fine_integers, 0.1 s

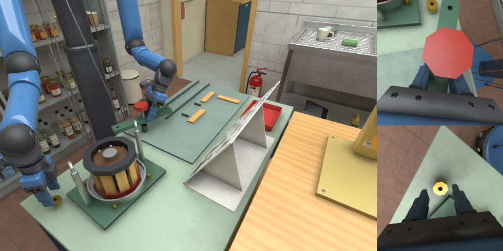R 588 -318 849, 0 0 -100, -92 39 0, 50. L 420 96 883, 1 -53 -85, -100 -2 0, 40. Base. Camera 1174 -204 1420, -66 45 -60, 57 82 -1
58848,-31838,84898,17276,-26214,11,5047,41957,9632,88288,19207,-18889,5556,3982,0,0,0

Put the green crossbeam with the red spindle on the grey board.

58821,-31847,84924,17281,-26199,-10,5047,41891,9600,88350,19132,-18789,5605,2037,-3,12,2
